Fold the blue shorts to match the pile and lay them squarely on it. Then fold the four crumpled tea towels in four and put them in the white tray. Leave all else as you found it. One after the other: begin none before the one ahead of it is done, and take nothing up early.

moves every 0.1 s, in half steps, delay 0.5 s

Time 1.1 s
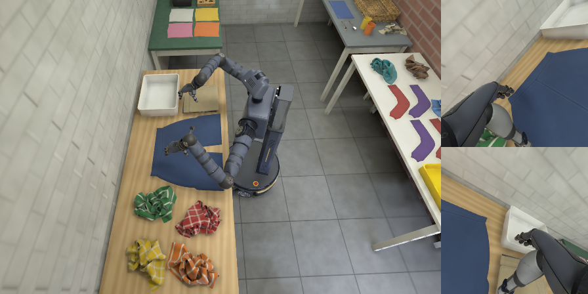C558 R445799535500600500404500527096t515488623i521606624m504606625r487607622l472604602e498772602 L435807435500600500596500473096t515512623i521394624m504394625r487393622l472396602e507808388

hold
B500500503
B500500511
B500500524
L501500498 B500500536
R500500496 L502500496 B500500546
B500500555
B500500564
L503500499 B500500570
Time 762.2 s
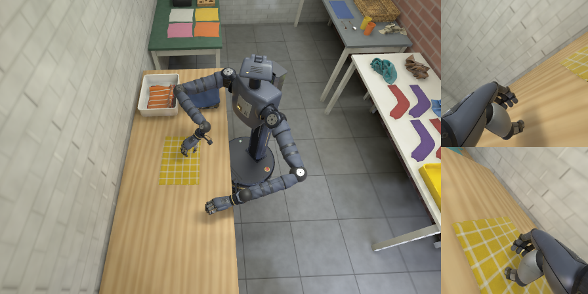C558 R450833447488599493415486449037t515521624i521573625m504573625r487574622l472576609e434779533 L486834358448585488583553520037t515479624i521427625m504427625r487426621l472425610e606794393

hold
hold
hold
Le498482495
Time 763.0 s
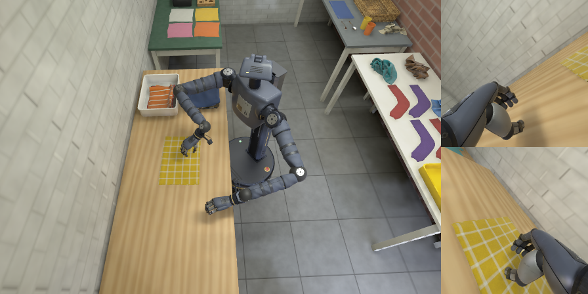C558 R450833448488599492415486449037t515521624i521573625m504573625r487574622l472576609e434779533 L486834359449585487583553519037t515479624i521427625m504427625r487426621l472425610e606794393

Le495472493
Le492476494
Le496476496
hold
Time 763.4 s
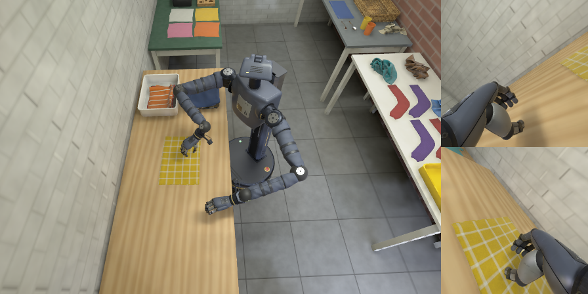C558 R450833448488599492415486449037t515521624i521573625m504573625r487574622l472576609e434779533 L486834359449585487583553519037t515479624i521427625m504427625r487426621l472425610e605788391

Le493486496
hold
hold
hold
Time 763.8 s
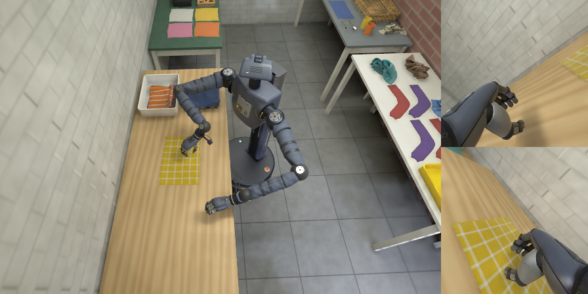C558 R450833448488599492415486449037t515521624i521573625m504573625r487574622l472576609e434779533 L486834359448585487583553519037t515479624i521427625m504427625r487426621l472425610e604782390

hold
hold
hold
hold
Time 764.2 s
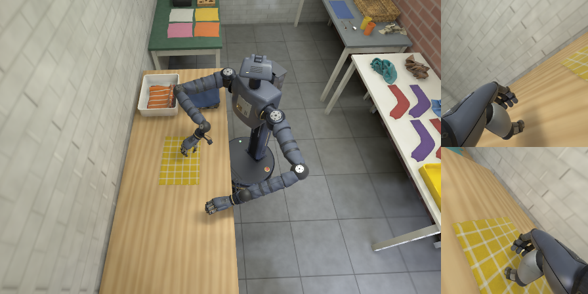C558 R450833448488599492415486449037t515521624i521573625m504573625r487574622l472576609e434779533 L486834359449585487583553519037t515479624i521427625m504427625r487426621l472425610e603780389

Le505510503
hold
Le507516504
Rt500498500i500502500m500501500r500502500l500502500 Lt500502500i500499500m500498500r500499500l500498500e504524504
R497498501500498500500t500490500i500510500m500510500r500510500l501509500 L499500506501500498500t500510500i500490500m500489500r500490500l500489500
R495496502500496500500t500482500i500518500m500518500r500515500l500516499 L496496512501496498500t500518500i500482500m500482500r500482500l500482498
R492496503500496500500t500481500i500518500m500518500r500516500l500516498 L494492517501494498500t501518500i500482500m500482500r500483500l500483497e504506502
R492494503500496500500i500512500r500512500 L493492519501494498500r500488500e501516503
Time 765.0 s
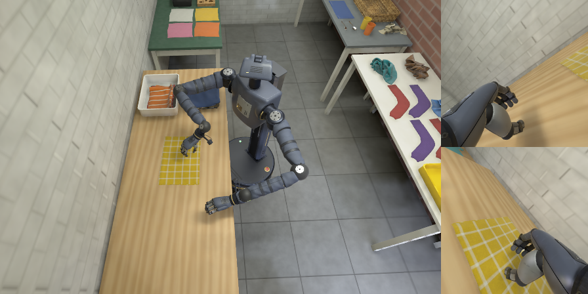C558 R450833448488599492415486449037t515521624i521573625m504573625r487574622l472576609e434779533 L486834359448585487583553519037t515479624i521427625m504427625r487426621l472425610e604783390

R487492503500494500500l500504499 L491490522502492496500
R475488505501486498500l500502499 L483486543506486492500t500502500
R464486509502480496500 L476478562507478490500
R461486512502478496500 L474474570505474489500
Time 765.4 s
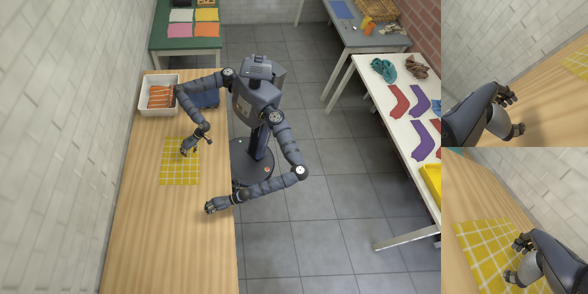C558 R449832449488599492416486447062t515509624i521586626m504586625r487585622l472588609e433779535 L486833360449585487583552521062t514491624i521414625m504414625r487413622l472411609e604785390

R460486509503476499500 L473476572506474487500
R461488507503476499500 L473480572508474488500
R462490505501478498500 L473484572508474488500
R462492505501478498500 L473488572507474486500
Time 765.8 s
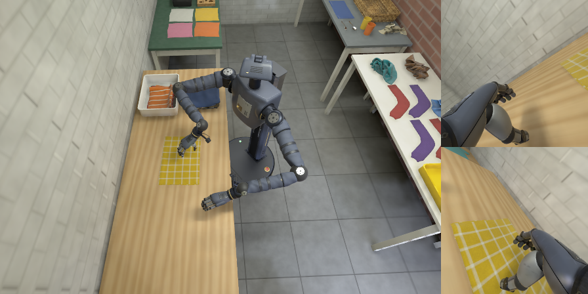C558 R445830449489599492420487441079t515499624i521594626m504593625r487594622l472594608e432777541 L483831367454588486583548529078t515500624i521407625m504407625r487405622l472405607e603791391

R460494505503476499500 L472490573507474486500e408522501
R460496505504476497500 L472494575507474486500e399518506
R462498504502476496500e497490523 L472496573507474486500
R463498502501476498500e497490519 L475498572507474486500
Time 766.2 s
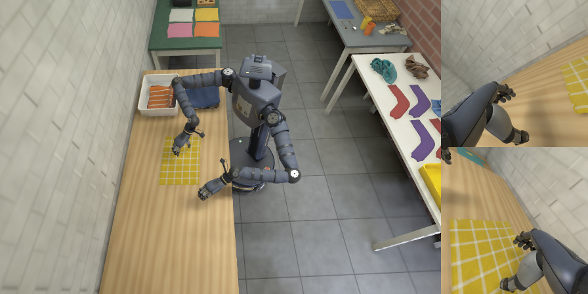C558 R437828451492599493432489428079t515499624i521594626m504593625r487594622l473593608e430775550 L478826383465592483579539547079t515500624i521407625m504407625r487405622l472405607e592798391

R463498502501476498500 L475498572508474488500
R464502500502474496500 L475500572509472491500
R468502497502476496500 L478502563507476495500
R480500499501486498500 L487502536505486498500
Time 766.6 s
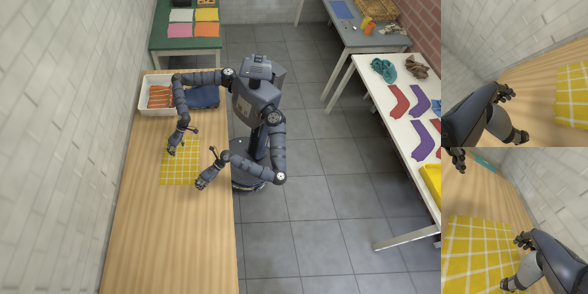C558 R427827452496600494447492415079t515499624i521594626m504593625r487594622l473593608e430773556 L471824400478596483570528566079t515500624i521407625m504407625r487405622l472405607e571803392

L497500510
hold
R503500499
hold
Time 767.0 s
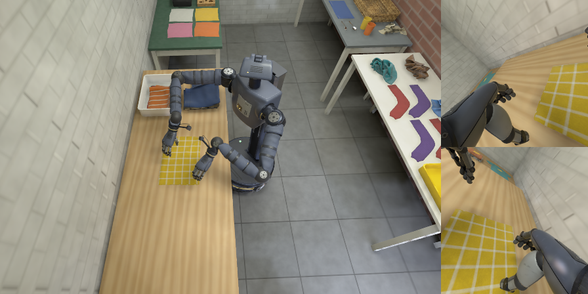C558 R421827452498600494462494408079t515499624i521594626m504593625r487594622l473593608e430773557 L467824414487598485558520579079t515500624i521407625m504407625r487405622l472405607e551806399

hold
R499502502 L500502500
L501502498
R500500500
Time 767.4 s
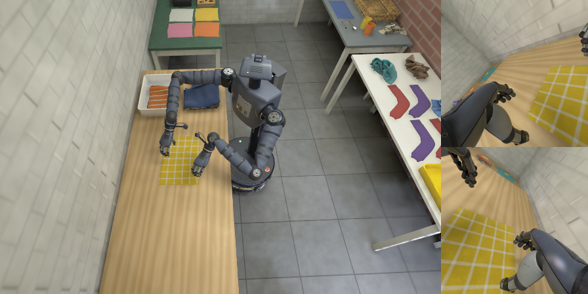C558 R419827452499600494465494406079t515499624i521594626m504593625r487594622l473593608e430773557 L466824416488598486555518581079t515500624i521407625m504407625r487405622l472405607e549807400

hold
hold
hold
Le499476488
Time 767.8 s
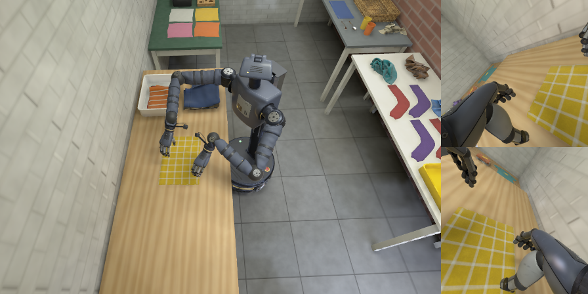C558 R419827452499600494465495406079t515499624i521594626m504593625r487594622l473593608e430773557 L466825417488598486555518581079t515500624i521407625m504407625r487405622l472405607e549807400

Le499446475
L500498500e498428472
Le498426477
Le498424481
Le496424487
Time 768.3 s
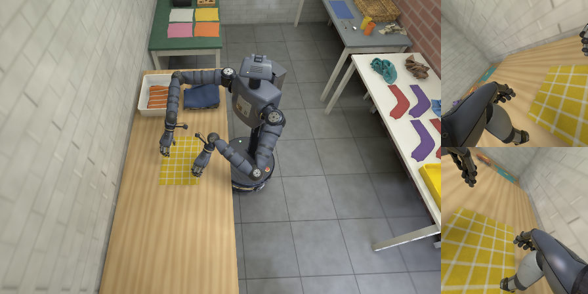C558 R419827452499600494465495406079t515499624i521594626m504593625r487594622l473593608e430773557 L466825416488598487555518581079t515500624i521407625m504407625r487405622l472405607e549805399

Le496422489
Le494420495
Re499498502 Le492424498
Le490422506
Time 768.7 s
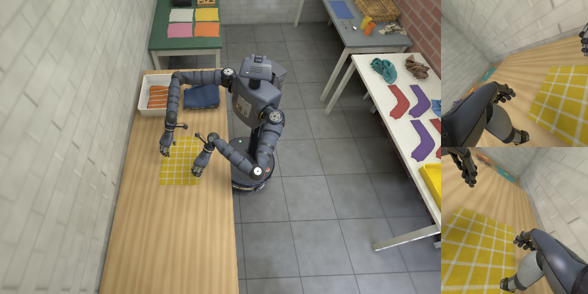C558 R419827452499600494465494406079t515499624i521594626m504593625r487594622l473593608e430773557 L466825417488598486555518581079t515500624i521407625m504407625r487405622l472405607e549790393

Re500494500 Le487418512
Le492430512
L500498500
hold
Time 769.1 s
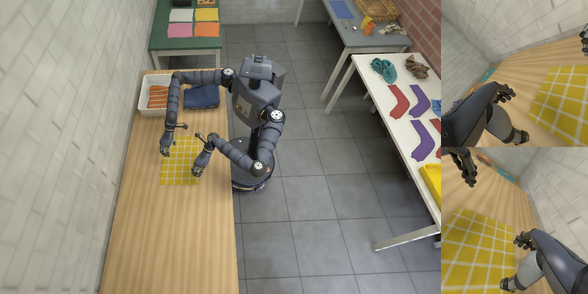C558 R419827452499600495465495406079t515499624i521594626m504593625r487594622l473593608e430773557 L466825416487598486555519581079t515500624i521407625m504407625r487405622l472405607e548773392

hold
hold
hold
R494504499500494500500 L496504513501496498500
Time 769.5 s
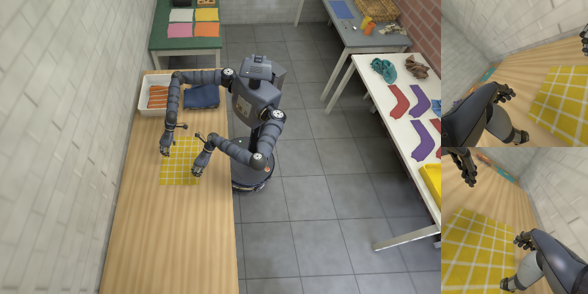C558 R419827452499600494465494406079t515499624i521594626m504593625r487594622l473593608e430773557 L466824416487598486555518581079t515500624i521407625m504407625r487405622l472405607e546760394

R487508498501488498500 L491510527504490500500
R479512498502480496500 L485516544507482499500
R472516497502476496500 L481520555509478500500e438510534
R470518496500474496500 L480520562509476500500
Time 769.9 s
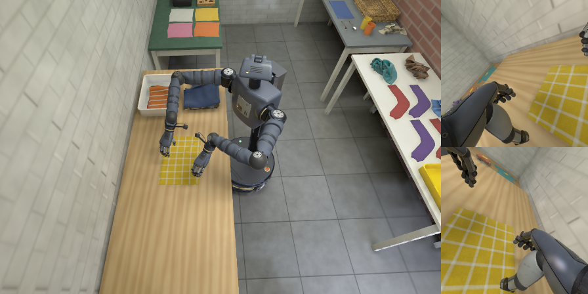C558 R419827452499600495465495406079t515499624i521594626m504593625r487594622l473593608e430773557 L466825416488598486555518581079t515500624i521407625m504407625r487405622l472405607e546760394

R470516496500474496500 L480522562510476498500
R470518496502474496500 L480522562510476498500
R471518495502472496500 L480522562509476500500
R470518496502472496500 L480522562509476500500
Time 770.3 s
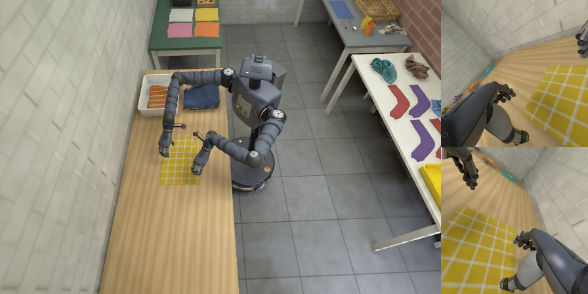C558 R415830451502600496478496403079t515499624i521594626m504593625r487594622l473593608e430775556 L463828425489599490546514588079t515500624i521407625m504407625r487405622l472405607e537762399

R472516497502474496500 L480520557509478500500e454522547
R479512496502480496500e506508461 L485516548507482499500
R486508497501486498500e506506470 L489512535504486500500
R492502498500492500500e504504482 L496506518504492500500
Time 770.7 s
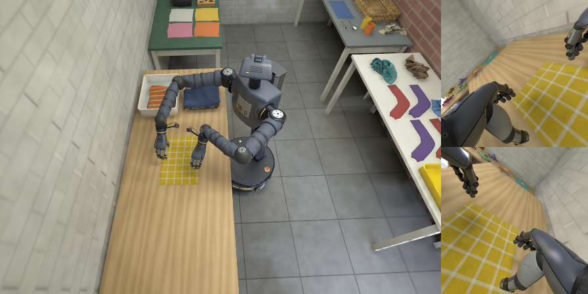C558 R410833450505600497495497400079t515499624i521594626m504593625r487594622l473593608e430780550 L459832437491599494531508595079t515500624i521407625m504407625r487405622l472405607e524768408

Re501502494
hold
hold
L500498500
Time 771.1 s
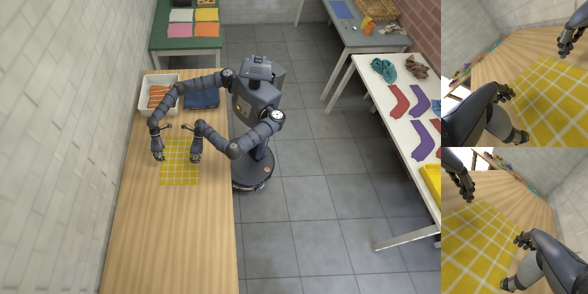C558 R404836450509600499512498401079t515499624i521594626m504593625r487594622l473593608e432783542 L455836448492600499516502599079t515500624i521407625m504407625r487405622l472405607e516771417

hold
hold
R501498498 L502498501
hold
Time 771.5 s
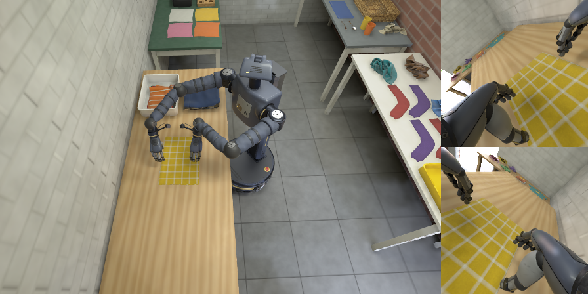C558 R404836450509600500514498401079t515499624i521594626m504593625r487594622l473593608e432784542 L455837450492600500514501599079t515500624i521407625m504407625r487405622l472405607e515772417

hold
hold
R502508501 L500510500
R502520501 L501520498
R502534501 L501532498499500502500
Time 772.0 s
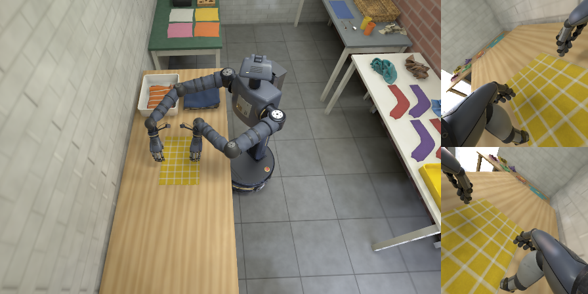C558 R404836449509600500514498401079t515499624i521594626m504593625r487594622l473593608e432784542 L455836450492600500514501599079t515500624i521407625m504407625r487405622l472405607e515772417

R500542500 L498542499
R502544501 L500546500
R502544501 L500544500
R501536498 L500536500
R503526499 L500526500
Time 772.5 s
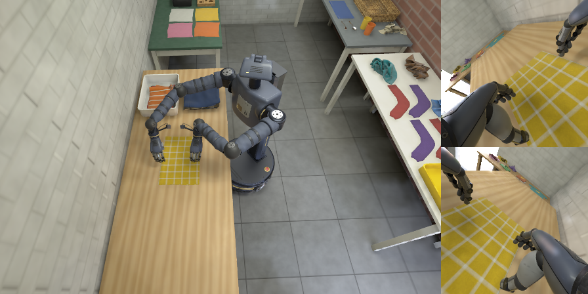C558 R404841450509600500514498401079t515499624i521594626m504593625r487594622l473593608e432786541 L455841449491600500514501599079t515500624i521407625m504407625r487405622l472405607e515774417

R502512501
L500504500
R500500500 L500500500
hold
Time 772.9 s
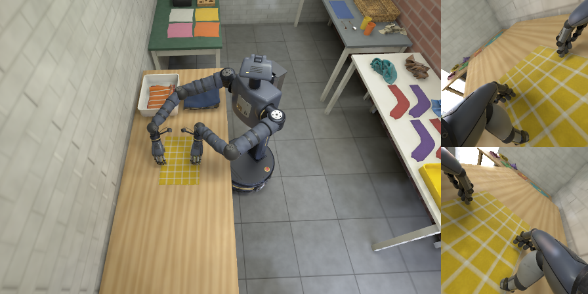C558 R404849450509600500514498401079t515499624i521594626m504593625r487594622l473593608e434791540 L455849449491600500514501599079t515500624i521407625m504407625r487405622l472405607e515780418

hold
R500502500 L500502500
L500504500
R500504500
L500502500
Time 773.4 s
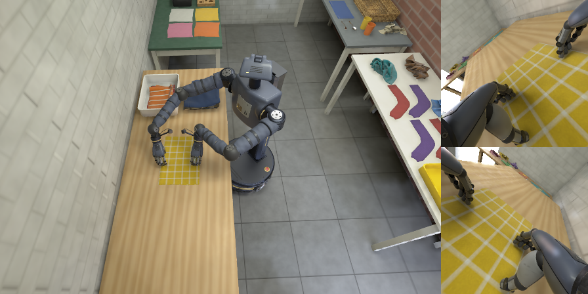C558 R405851450509600500514498401079t515499624i521594626m504593625r487594622l473593608e434792540 L455851449491600500514501599079t515500624i521407625m504407625r487405622l472405607e515781418

R503504499 L500504500
hold
R500504500 L500504500
R500506500t500503500i500497500m500498500r500497500l500499500 Lt500499500i500502500r500504500l500503501
R500506500t501511501i500496500m500497500r500494500l500497501 Lt500491501i500506501m500503501r500507500l500506502
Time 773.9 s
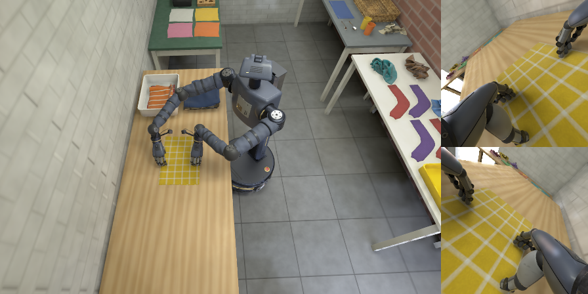C558 R404852450509600500514498401079t515499624i521594626m504593625r487594622l473593608e434792540 L455852449491600500514501599079t515500624i521407625m504407625r487405622l472405607e515781418

Rt501523500i500490501m500494500 L500506500t501482501i500510501m500505501r500507500
R500508500t502530498i500487500m500491500r500496500l499499500 Lt501477500i500511501m500507500
Rt501527497i500487500m500491500r500496500l499499500 Lt501477499i500510500m500507500r500503500l500502501
Ri500489499m500489500r500491500l499494500 Lt501477497i500511499m500509499r500505500l500505500
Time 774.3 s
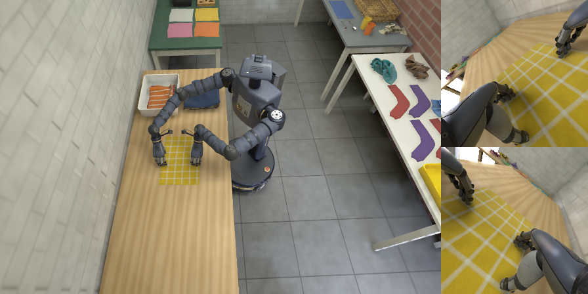C558 R405852449509600499514498401079t515499624i521593626m504593625r487594622l473593608e434792540 L455852449491600500514501599078t515500624i521407625m504407625r487406622l472405607e515782418

Ri500492499m500490500r500489500l499494499 Lt500485497i500509498m500509499r500507500l500505500
Rt499496500i500497499m500494500r500493500l500495500 Lt500496498i500503499m500506499r500505500l500503500
Rt499485502i500506500m500501501r500502500l500503499 Lt499512501i500494500m500500501r500499500l500499500
Rt499478502i500511500m500506501r500507500l501505500 Lt499520502i500489501m500497501r500496500l500497500
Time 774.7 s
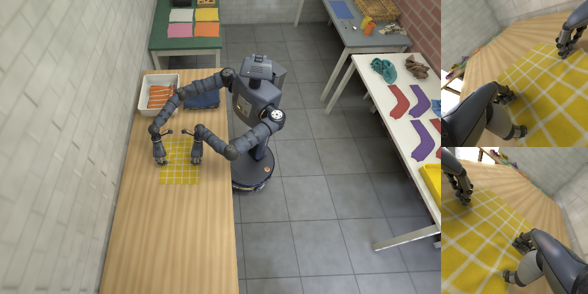C558 R405852449509600499514498401038t516529623i521579626m504585625r487586622l473585610e434792539 L455852450491600500514501599049t516480625i521420626m504413625r487413622l472411609e515782418

Rt499481502m500507501l500506499 Lt499520502m500496501
Rt499483501m499507501l500504499 Lt499518501i500495500m500496501
Rt499487500 Lt499515500
Rt500490500m499504501 Lt500512500
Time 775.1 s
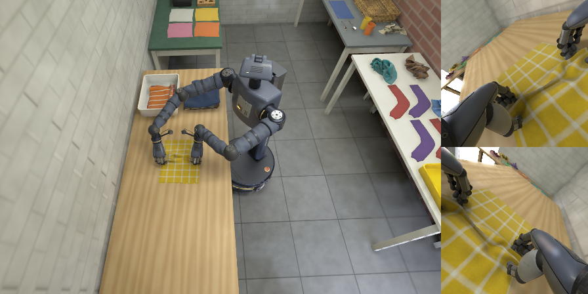C558 R405852449509600499514498401035t516527623i521575625m504579624r487578622l472581610e434792540 L455852449491600500514502599036t516472623i521425625m504419624r487419622l472415609e515782418

R498510504t500498500i500499500m500502500r500497500l500497500 Lt500503500r500504500l500504500
Rt501513500i500495500m500498500r500494500l500494500 Lt501486500i500505500m500502500r500506500l500506500
Rt501525498i500489500m500494500 Lt501473497i500511499m500506499
Rt502535495i500485499m500491499 L500508500t502465495i500515499m500509499
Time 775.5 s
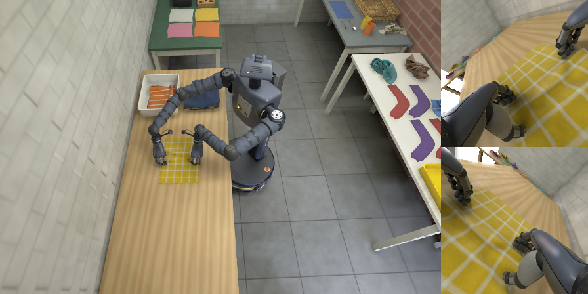C558 R405852449509600499514498401061t515508624i521584625m504584625r487585622l473587609e434792539 L455852449491600500514501599061t515492624i521416625m504416625r487415622l472413609e515782418

Rt502530494i500486498m500490499r500497500l500497500 Lt502470493i500514498m500510498r500504500l500503500
Rt501517496i500489498m500490499r500492500l500493500 Lt501484496i500510498m500510499r500507500l500508500
Rt500503499i500494499m500492500r500491500l500491500 L500506500t500497500i500505499m500508500r500508500l500509500
R498508504t499494502i500499500m500496501r500495500l500495500 Lt499507503i500500501m500504501r500505500l500505500
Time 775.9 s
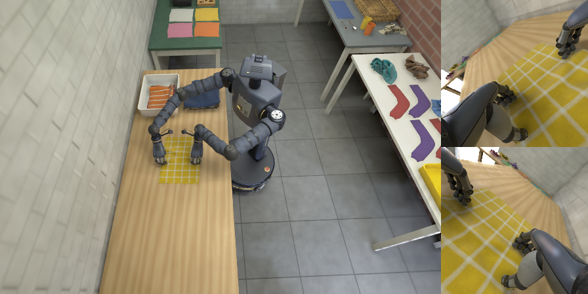C558 R405852450508600499514498401054t515513624i521579625m504584625r487580622l473581609e434792540 L455852450491600500514501599053t515487624i521420625m504417625r487420622l472418609e515782418

R498508504t498485504i500506502m500502502r500501500l500501500 L501506503t499516504i500494502m500499501r500499500l500499500
Rt498481504i500509502m500504502r500505500l500505500 Lt499520504i500491502m500497501r500496500l500495500
Rt499484503i500508501m500505502 Lt499516503i500492501m499496501r500496500
Rt499486502i500506501m500505502 Lt499512502r500496500
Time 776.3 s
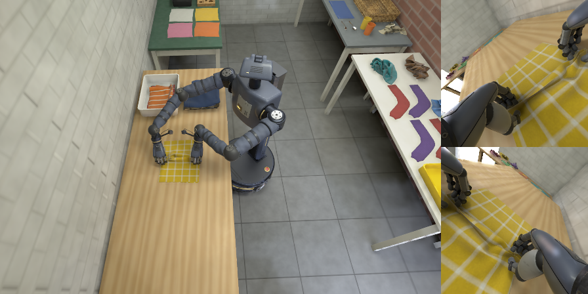C558 R405852449509600499514498401014t517539620i521566624m504571623r487572622l472573609e434793540 L455852449491600499514502599014t517460620i521435623m504428624r488427622l472426609e515782418

Rt500488501i500503500m499505501 Lt499510501m499497501r500498500
R499512502t500489501i500501500m499504501 L500508500t499510501
Rt500497501i500499500m500502501r500496500l500497500 Lt499503501i500503500m500502501r500503500l500503500
Rt500508499i500495499m500498500r500494500l500494500 Lt500493499m500501500r500506500l500505500
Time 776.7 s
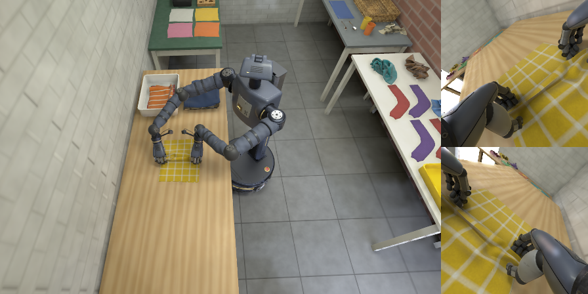C558 R405852449508600499514498401035t515524624i521574625m504573625r487576622l472577609e434793540 L455852449491600499514502599035t516476623i521426625m504426624r488425621l472422609e515782418

R498510504t501519497i500491499m500496500 Lt501482497i500508499m500503500
Rt502528493i499487497m500493498 L500508500t502473493i500512498m500506499r500504500l500503500
R497510501t502525492i499488497m500492498r500498500l500498500 Lt502476493i500512497m500507499r500503500l500503500
Rt501516495i500490498m500492499r500496500l500496500 Lt502484495i500510498m500508499r500504500l500504500
